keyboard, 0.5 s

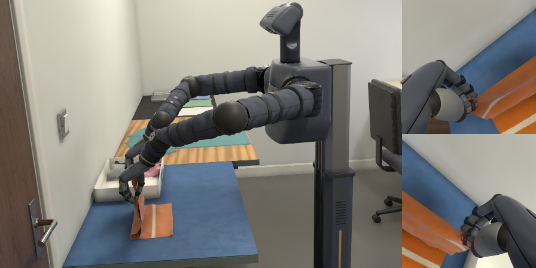R -270 609 1714, 1 100 0, -99 1 -12, 0, tips 15 43 122, 22 56 125, 4 55 124, -12 52 122, -28 54 109. L -255 609 1495, 0 100 0, 100 0 0, 0, tips 16 -42 124, 20 -55 126, 4 -53 125, -13 -48 121, -28 -50 109. Base. Camera 748, -1 26 97, 100 6 0

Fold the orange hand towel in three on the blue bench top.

R> a30 f4 s2 i1 l5 L> a27 f4 s1 l5
